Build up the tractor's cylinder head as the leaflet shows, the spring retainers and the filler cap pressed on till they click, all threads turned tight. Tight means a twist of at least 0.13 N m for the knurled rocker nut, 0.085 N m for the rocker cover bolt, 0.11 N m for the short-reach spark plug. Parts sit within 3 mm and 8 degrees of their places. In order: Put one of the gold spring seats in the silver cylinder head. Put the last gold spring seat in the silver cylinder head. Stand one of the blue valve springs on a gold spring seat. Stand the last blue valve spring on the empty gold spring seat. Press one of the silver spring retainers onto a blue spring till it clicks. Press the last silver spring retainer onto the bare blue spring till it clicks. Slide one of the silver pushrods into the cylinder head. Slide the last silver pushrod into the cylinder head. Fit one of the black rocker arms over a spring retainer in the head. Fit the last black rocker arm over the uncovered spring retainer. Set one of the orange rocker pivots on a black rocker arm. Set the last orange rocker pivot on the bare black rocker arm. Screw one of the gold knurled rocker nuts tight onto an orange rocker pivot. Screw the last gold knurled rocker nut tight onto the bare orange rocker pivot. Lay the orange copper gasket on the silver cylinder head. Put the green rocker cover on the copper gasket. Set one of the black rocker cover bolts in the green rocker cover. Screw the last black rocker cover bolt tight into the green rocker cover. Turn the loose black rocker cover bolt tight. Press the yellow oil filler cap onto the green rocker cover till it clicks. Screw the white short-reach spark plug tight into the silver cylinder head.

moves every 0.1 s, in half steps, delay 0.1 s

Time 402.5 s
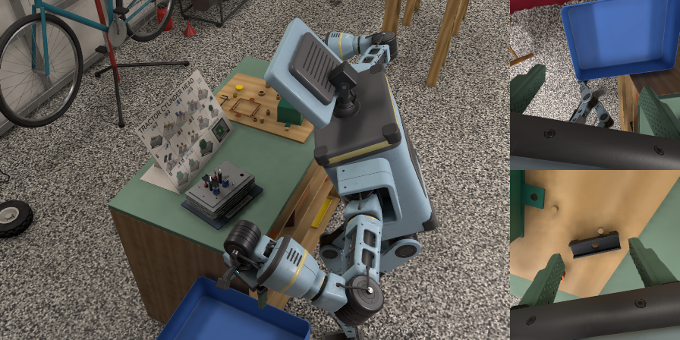C544 R549838715500600500481500598076e619764688 L486786431500600500435500576110e552764409

hold
hold
R500510500500498500500
R500520500500496500500
R499528502
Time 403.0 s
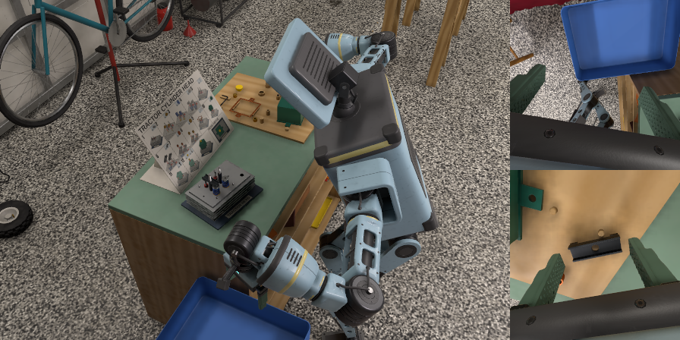C544 R549839715500600500480500598076e618764688 L486786431500600500435500576110e552764409

R499528502
R500518500
hold
hold
R501500498500500500477
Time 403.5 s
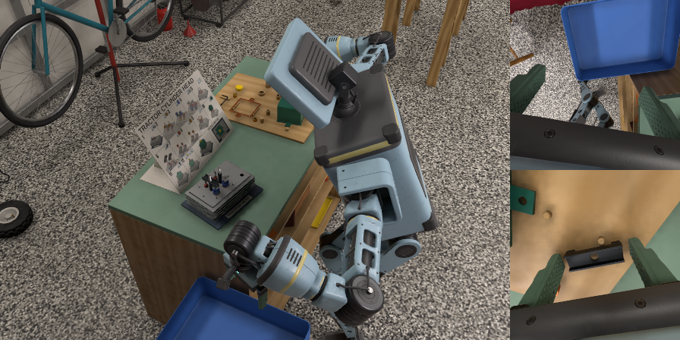C544 R549844715500600500479500598076e617764689 L486786431500600500435500576110e552764409

hold
R500500500
hold
hold
hold
R500476500
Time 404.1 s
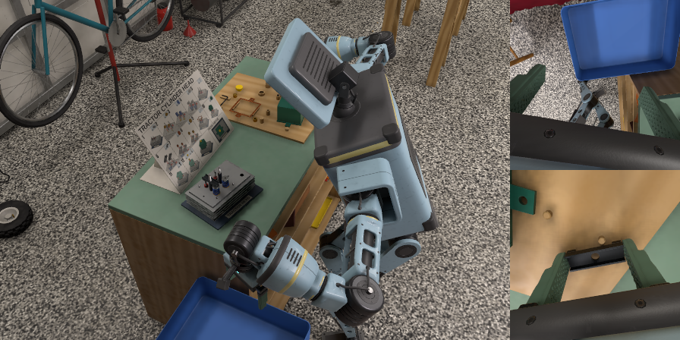C544 R549844715500600500479500598064e617764689 L486786431500600500435500576110e552764409

R500450500e510498493
R498424495e510496493
R493408488500498500500e510492493
R481404469500496500500e501488498
R470414451498494499500e491492505
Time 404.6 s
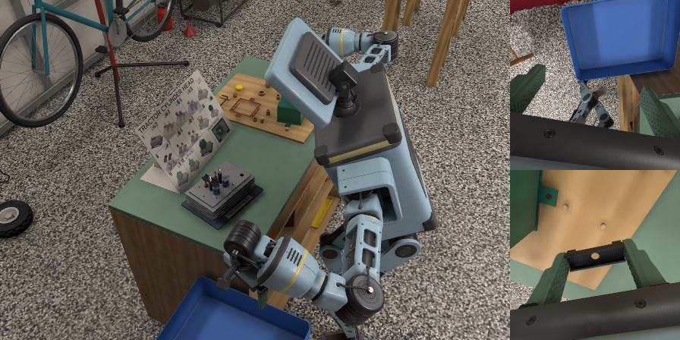C544 R547827713499600500479500598064e620763687 L486786431500600500435500576110e552764409

R457432431498490499500e479492512
R448456418500488500500e467498520
R445478410501488498500e455502525
R441488408500488500500e447502528
R442494407498488499500e435502529
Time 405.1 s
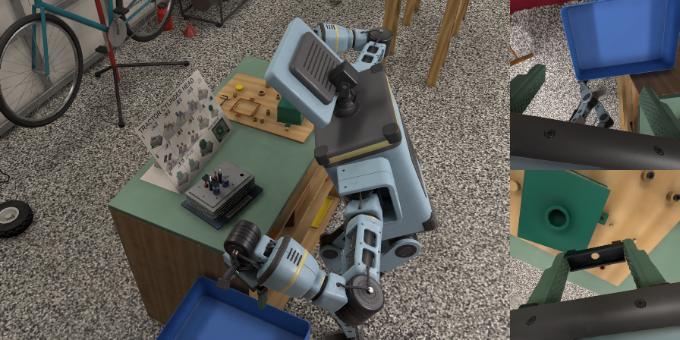C544 R535813693500600501470499595064e613762691 L486786431500600500435500576110e552764409

R442494407497488501500e425504529
R440496406500488500500e415510531
R439494408500488500500
R440496406498488499500
R443494405497488501500
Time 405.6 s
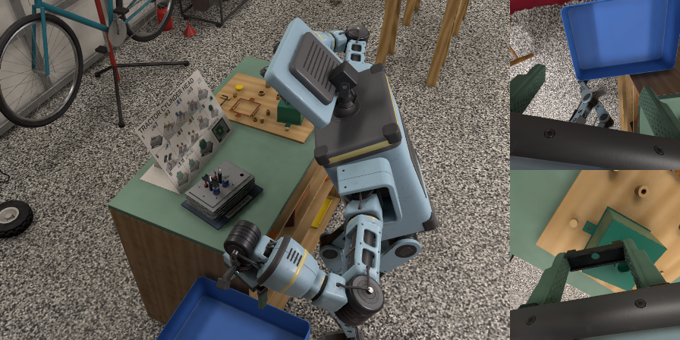C544 R517812666501600500458500591064e586763700 L486786431500600500435500576110e552764409

R442494407499488502500
R442494407500488500500
R440494406500488500500
R442494407500488500500
R442494407499488502500e377502465
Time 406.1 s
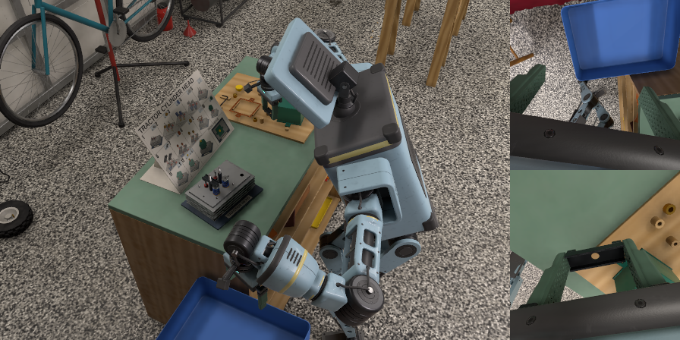C544 R503810643500600500449500586064e559766699 L486786431500600500435500576110e552764409

R442496407499488502500
R442494407500486500500
R442494407498486499500
R442494407500488500500
R442494407499488502500e409494425
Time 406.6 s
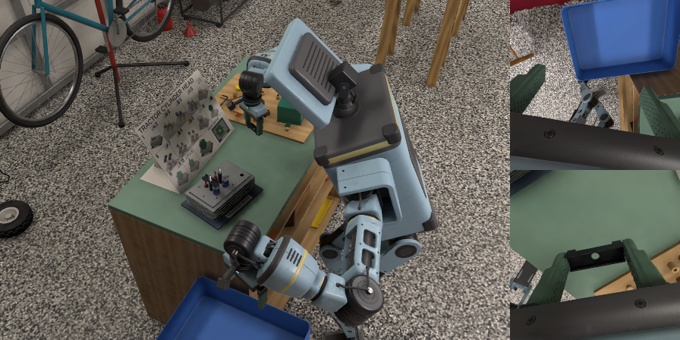C544 R488809618501600500439500580064e527766686 L486786431500600500435500576110e552764409

R442494407499488502500e419492423
R442494407499488502500e426494417
R442496407500488500500e430494410
R442494407500488500500e441494413
R442494407499488502500e447494407
